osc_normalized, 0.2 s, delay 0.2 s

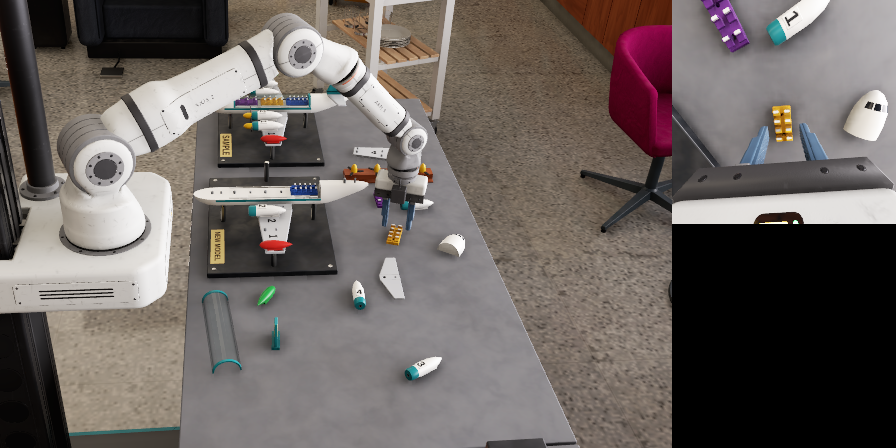R 670 238 42, 0 0 -100, 94 -34 0, 44. Base. Camera 288 -1293 1073, 13 82 -55, 99 -12 5

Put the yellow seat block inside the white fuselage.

[-0.001, 0.000, -0.003, -0.006, -0.001, -0.003, 0.21, 0.000, 0.000, 0.000]
